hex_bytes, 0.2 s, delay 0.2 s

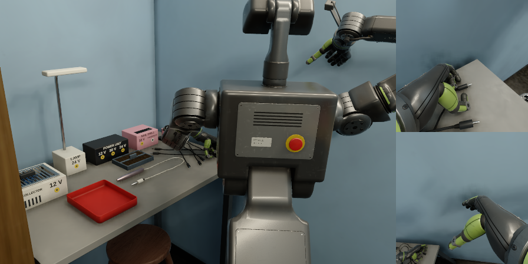R 424 128 1146, -42 67 62, 79 -7 61, 96, tips 15 -12 123, 21 106 124, 4 106 125, -13 107 122, -28 104 102. L 102 624 1406, 28 89 -37, -79 -1 -61, 20, tips 17 -23 106, 17 -71 108, 6 -44 74, -10 -40 66, -21 -39 60. Base. Camera 624, 1 33 94, 100 -2 0

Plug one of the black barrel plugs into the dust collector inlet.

7FE7FD7FC800800800000800800800800800800800800800800800800800800800804800811800800800CB4800800800800800800800800800800800800800800800800800800
